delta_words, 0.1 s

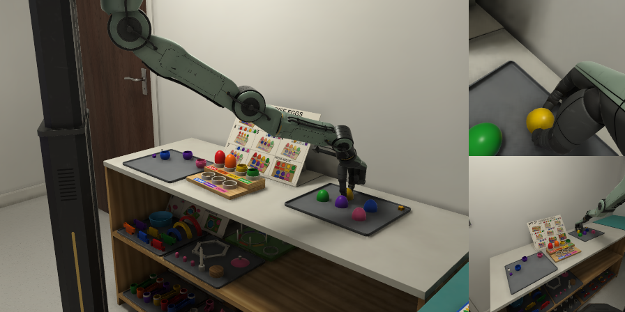R 406 678 1658, 0 100 0, 61 0 79, 20, tips 19 27 149, 21 81 150, 8 53 86, -13 48 77. Camera 1468, 0 31 95, 100 1 0

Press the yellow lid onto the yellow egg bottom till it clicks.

R left 3 up 11 away 3 close 15t502518496i502483496m500500496r500500497
